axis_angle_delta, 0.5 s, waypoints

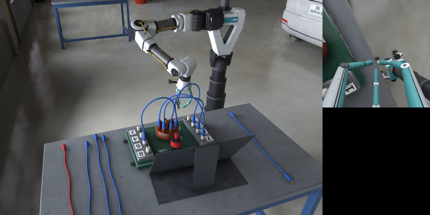R 311 -380 88, -20 -4 -98, -65 76 10, 23, tips 0 -18 199, 15 9 199, -16 9 199. Base. Camera 1596 -784 935, -82 18 -54, 22 98 -1

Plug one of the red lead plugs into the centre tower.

position: 0.0 -0.2 -0.1; rotation: 0.55 0.07 0.83 0.2; gripper: 2.4; thumb: 0.0 0.0 0.0; index: 0.0 0.0 0.0; middle: 0.0 0.0 0.0
base: 0.4 -4.9 0.1
